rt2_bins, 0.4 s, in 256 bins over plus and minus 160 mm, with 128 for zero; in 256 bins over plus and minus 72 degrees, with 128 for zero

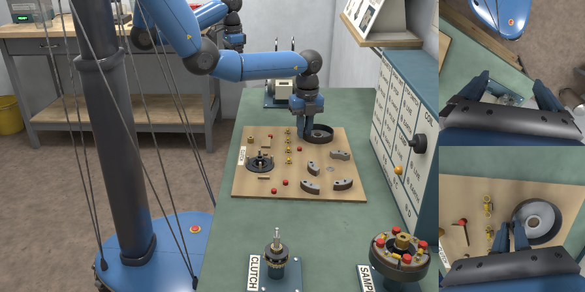R 510 -9 31, -1 0 -100, 96 27 -1, 15. L 259 284 154, 0 0 -100, -44 90 0, 94. Base. Camera 438 -1113 593, -15 86 -48, 99 15 -5

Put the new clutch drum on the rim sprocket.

0 128 128 128 128 128 128 255 128 128 128 128 128 128 0 128 128 128
